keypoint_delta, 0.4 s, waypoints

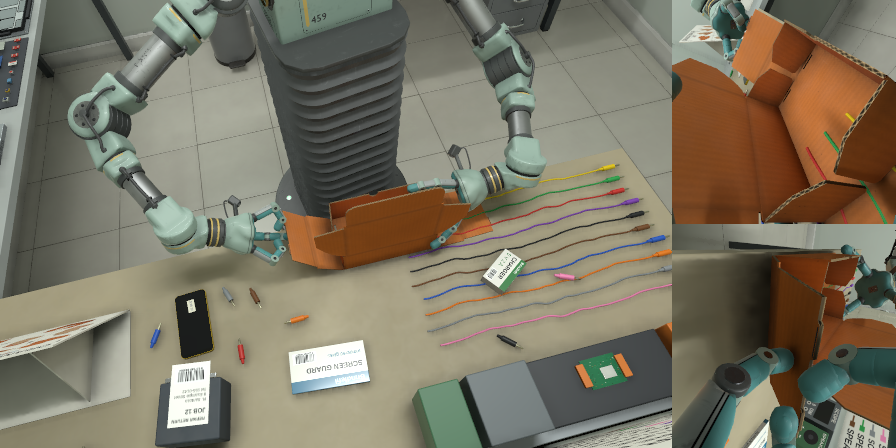R -163 862 457, 85 49 17, 52 -79 -32, 10, tips 0 0 147, 17 10 109, -17 10 109. L 131 857 520, -94 27 -21, -6 48 87, 142, tips 0 92 140, 74 -43 144, -80 -46 141. Base. Camera 944, -6 87 49, 100 7 0

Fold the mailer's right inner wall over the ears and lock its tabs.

R549488511515473509506485499t500500500i500500500m500500500 L500500500500500500500500500t500498501i501500500m502502501 B500500500
